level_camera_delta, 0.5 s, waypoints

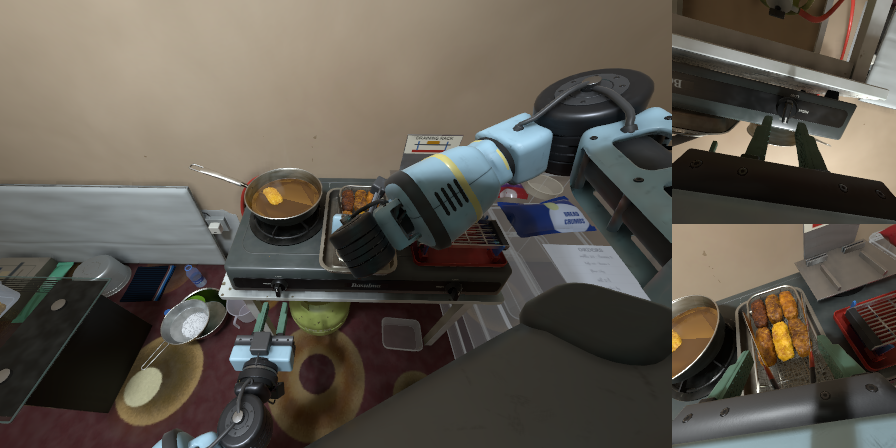R 63 404 360, 13 63 76, 99 0 -16, 87. L -137 538 217, 1 21 98, -100 0 1, 32. Base. Head -24 49. Camera 1144, 0 75 66, 100 0 0

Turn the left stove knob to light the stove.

R500500500 L498510526501501500497
